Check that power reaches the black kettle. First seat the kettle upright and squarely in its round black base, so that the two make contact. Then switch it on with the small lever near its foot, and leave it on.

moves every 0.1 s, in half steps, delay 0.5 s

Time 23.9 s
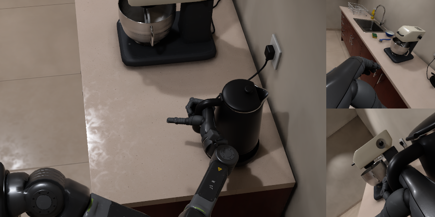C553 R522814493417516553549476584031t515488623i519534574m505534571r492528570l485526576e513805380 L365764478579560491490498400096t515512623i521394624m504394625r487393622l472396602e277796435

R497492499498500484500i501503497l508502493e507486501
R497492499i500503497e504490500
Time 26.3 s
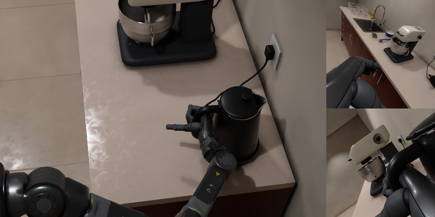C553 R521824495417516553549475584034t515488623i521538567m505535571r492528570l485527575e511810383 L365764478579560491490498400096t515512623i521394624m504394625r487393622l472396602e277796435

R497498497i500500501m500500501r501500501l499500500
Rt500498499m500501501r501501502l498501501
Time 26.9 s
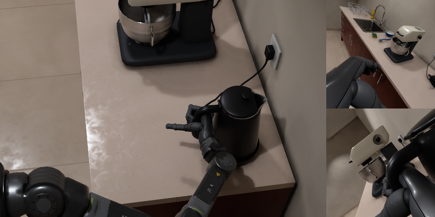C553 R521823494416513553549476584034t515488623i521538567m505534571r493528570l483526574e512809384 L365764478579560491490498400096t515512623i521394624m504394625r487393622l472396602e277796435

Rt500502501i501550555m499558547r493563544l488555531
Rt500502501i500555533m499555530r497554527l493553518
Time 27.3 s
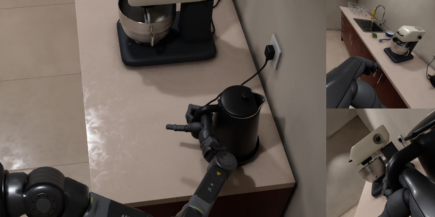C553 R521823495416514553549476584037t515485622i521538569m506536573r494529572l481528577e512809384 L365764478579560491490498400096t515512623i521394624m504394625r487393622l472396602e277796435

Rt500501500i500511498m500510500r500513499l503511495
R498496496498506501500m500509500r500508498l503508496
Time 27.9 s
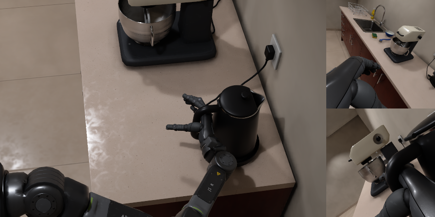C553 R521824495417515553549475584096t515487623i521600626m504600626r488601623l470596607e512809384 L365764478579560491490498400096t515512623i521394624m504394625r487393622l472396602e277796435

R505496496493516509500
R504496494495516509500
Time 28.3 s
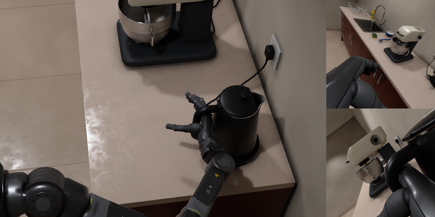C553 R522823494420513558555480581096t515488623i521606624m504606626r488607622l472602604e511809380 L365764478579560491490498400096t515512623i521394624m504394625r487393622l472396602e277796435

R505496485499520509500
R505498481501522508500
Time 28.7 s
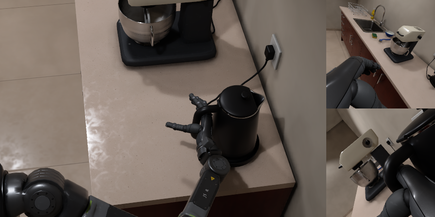C553 R523823494426511566565486575096t515488623i521606624m504606626r488607622l472602603e510809376 L365764478579560491490498400096t515512623i521394624m504394625r487393622l472396602e277795435

R506496472502526506500
R505496465503526507500
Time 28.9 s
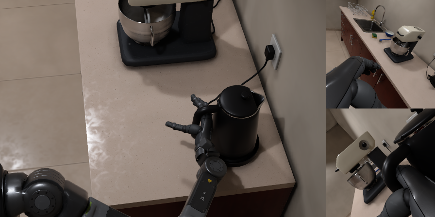C553 R524823493430509571570488571096t515488623i521606624m504606626r488607622l472603603e509810372 L365764478579560491490498400096t515512623i521394624m504394625r487393622l472396602e277795435

R508498456503526507500
R505498438501524508500
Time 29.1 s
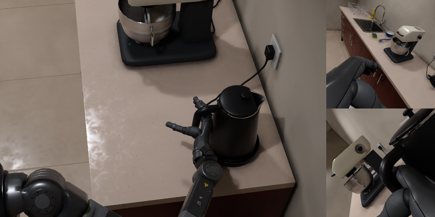C553 R525822491434507575574490567096t515488623i521606624m504606626r488607622l472603603e506812369 L365764478579560491490498400096t515512623i521394624m504394625r487393622l472396602e277795435

R498494421500522506500
R483490414500518506500
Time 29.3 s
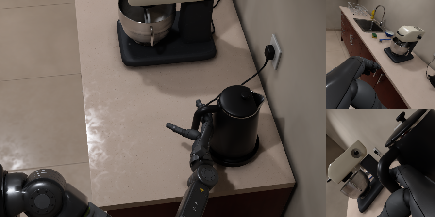C553 R526822489441506580580491560096t515488623i521606624m504606626r488607622l472603603e503814365 L365764478579560491490498400096t515512623i521394624m504394625r487393622l472396602e277795435

R470488420501516508500
R459488437501516508500
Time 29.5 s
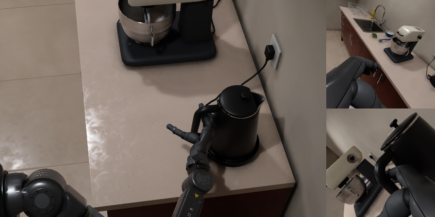C553 R527822485450503586586492550096t515488623i521606624m504606626r488607622l472603603e499817361 L365764478579560491490498400096t515512623i521394624m504394625r487393622l472396602e277795435

R460488456500514506500
R472492479499510503500
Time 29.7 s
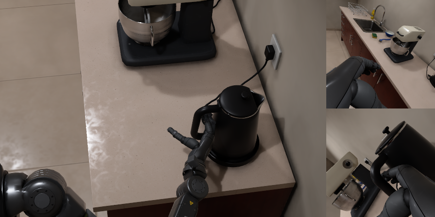C553 R528822477456502590590495544096t515488623i521605624m504606626r488607622l472603603e494817354 L365764478579560491490498400096t515512623i521394624m504394625r487393622l472396602e277795435

R487496494
R496498502500500500500
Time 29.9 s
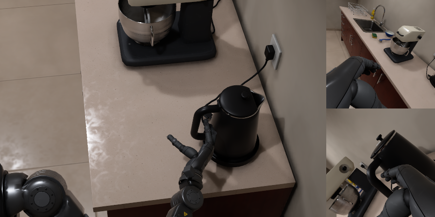C553 R526821469462501592592497538096t515488623i521605624m504606626r488607622l472603603e488817346 L365764478579560491490498400096t515512623i521394624m504394625r487393622l472396602e277795435

hold
hold
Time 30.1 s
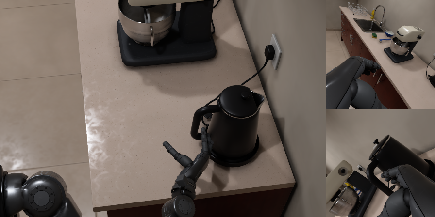C553 R522820464467500594594499533096t515488623i521605624m504606626r488607622l472603603e481818341 L365764477579560491490498400096t515512623i521394624m504394625r487393622l472396602e278795435

hold
hold
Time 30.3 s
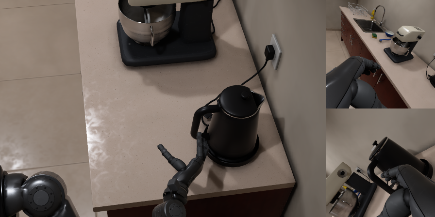C553 R521819463469500595595499531096t515488623i521605624m504606626r488607622l472603603e480818340 L365764477579560491490498400096t515512623i521394624m504394625r487393622l472396602e278795435

hold
hold
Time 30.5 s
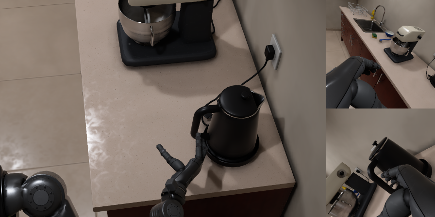C553 R521820463468500595595500532096t515488623i521605624m504606626r488607622l472603603e480818340 L365764478579560491490498400096t515512623i521394624m504394625r487393622l472396602e278795435

hold
hold
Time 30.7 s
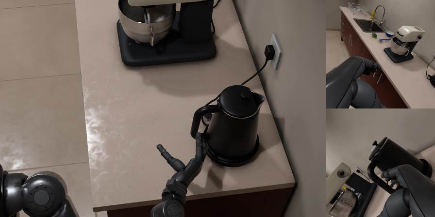C553 R521819463468500595595499532096t515488623i521605624m504606626r488607622l472603603e480818340 L365764478579560491490498400096t515512623i521394624m504394625r487393622l472396602e278795435

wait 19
Rt512505502i500506498m500503499
Rt544535499i502518491m500515497r499507498l499503498
Rt559566483i504527483m500531490r498516493l496508495
Rt543588462i505531477m500538482r496531483l492515488
Rt498586453m500530481r496525485l490515487
Ri502511489m500515488r497520484l492512487
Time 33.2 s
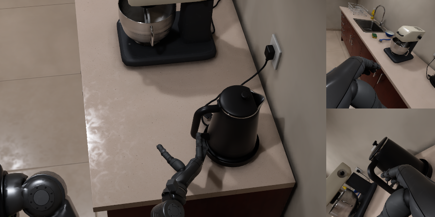C553 R521819463468500595595500532096t515488623i521606624m504606626r488607622l472603603e480818340 L365764478579560491490498400096t515512623i521394624m504394625r487393622l472396602e278795435

Rt480524486i500502498m500507493
Rt494503500i497492508m500497503r499504495
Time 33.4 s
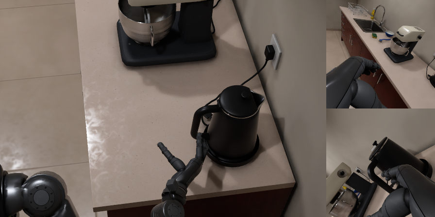C553 R521819463468500595595500532089t558518622i523620617m504622622r487614619l471605602e480818340 L365764478579560491490498400096t515512623i521394624m504394625r487393622l472396602e278795435

Rt497489508i491464524m499463521r501480514l499498501
Rt491475513i490432527m500413512r504430518l504464516
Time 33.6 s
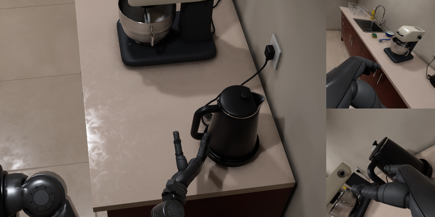C553 R521819463468500595595500532060t580563598i525635606m504642612r485631610l467613596e480818340 L365764478579560491490498400096t515512623i521394624m504394625r487393622l472396602e278795435

Rt480462509i494424515m502404475r507403486l513428500
Rt469455497i500443501m503434454r506423451l516427469
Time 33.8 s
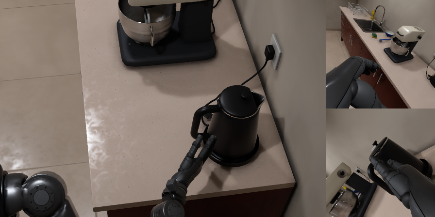C553 R521819463468500595595500532031t562600576i526641600m504651605r483642602l462618591e480818340 L365764478579560491490498400096t515512623i521394624m504394625r487393622l472396602e278795435

Rt475466494i502471496m502476463r504466454l507457456
Rt485480494i501490498l505489471
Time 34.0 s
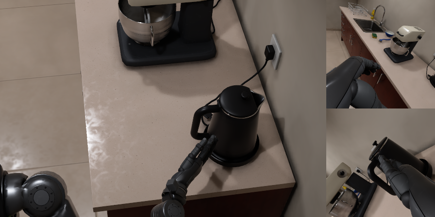C553 R521819463468500595595500532022t558599579i523630611m504642612r483639603l461619590e480818340 L365764478579560491490498400096t515512623i521394624m504394625r487393622l472396602e278795435

Rt494495497i500496499m500498493r500499493l503500490
R499500503t498498498i500498500m500500495r500500495l501501496
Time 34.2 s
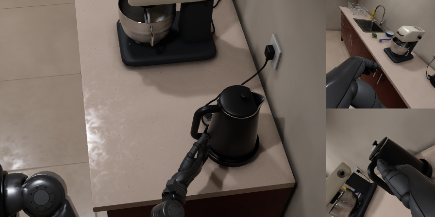C553 R521819463468500595595500532000t548579588i516578629m504567616r486574616l470581605e480818340 L365764478579560491490498400096t515512623i521394624m504394625r487393622l472396602e278795435

R499502507497504497500t498498499i500498499
R496504512491510495500
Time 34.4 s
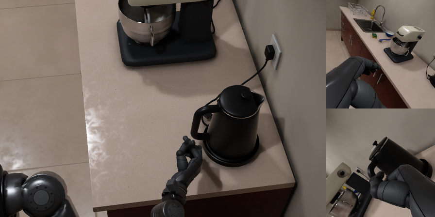C553 R521819463468500595595500532000t529552584i517552626m506545582r490540574l475538571e480818340 L365764478579560491490498400096t515512623i521394624m504394625r487393622l472396602e278795435

R494504517487516490500
R494508522484518487500t499500500
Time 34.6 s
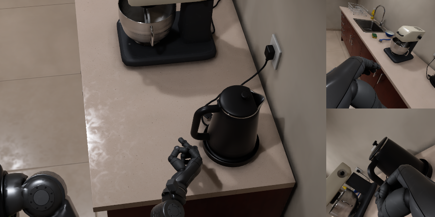C553 R521819463468500595595499532000t524546582i517550625m506544579r490540570l477538563e480818340 L365764478579560491490498400096t515512623i521394624m504394625r487393622l472396602e278795435

R494510528481522486500
R494512533479526485500i500502501
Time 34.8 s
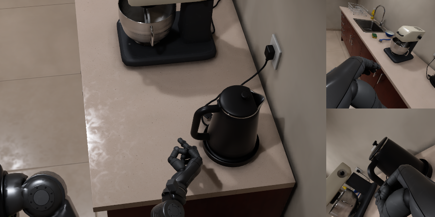C553 R521820463469501595595499531000t523545580i517549625m506544575r490540566l477539560e480818340 L365764478579560491490498400096t515512623i521394624m504394625r487393622l472396602e278795435

R493512535476528484500
R493512535475528482500
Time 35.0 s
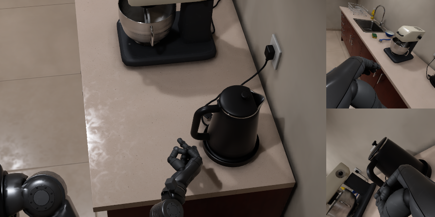C553 R521820464472504596596498528000t522544580i518546624m506544574r490540566l477539560e480819341 L365764478579560491490498400096t515512623i521394624m504394625r487393622l472396602e278795435

R493512537475528482500
R494512539475528482500
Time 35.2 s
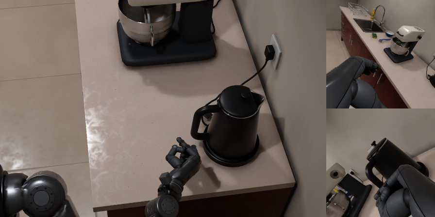C553 R521822467481512597598495520000t521544580i518546624m506544574r490540566l478539560e480820343 L365764478579560491490498400096t515512623i521394624m504394625r487393622l472396602e278795435

R495512541475530482500e516538571
R495512541476530484500
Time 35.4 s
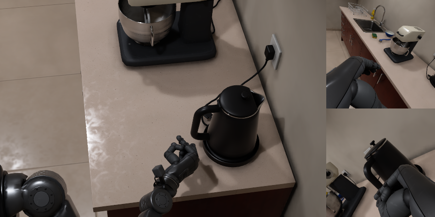C553 R521824470491520598599491511000t521544580i518547624m506544574r490540566l478539560e481823346 L365764478579560491490498400096t515512623i521394624m504394625r487393622l472396602e278795435

R496512543476530484500
R496512545474528485500
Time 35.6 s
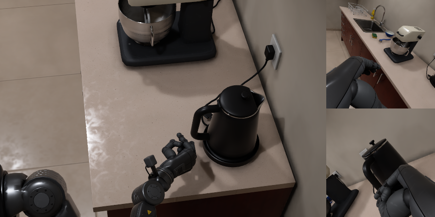C553 R521825474501528596599485503000t521544580i518547624m506544574r490540566l478539560e482826351 L365764478579560491490498400096t515512623i521394624m504394625r487393622l472396602e278795435

R498510548474528485500e508528600
R498510548472528485500e507522603
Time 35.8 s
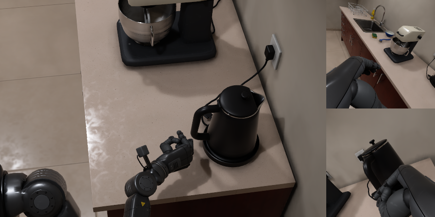C553 R521827476509534594598481497000t521544580i518548624m506544574r490540566l478539560e483830358 L365764478579560491490498400096t515512623i521394624m504394625r487393622l472396602e278795435

R499508552472528485500e501518610
R501508556473528487500e495514610
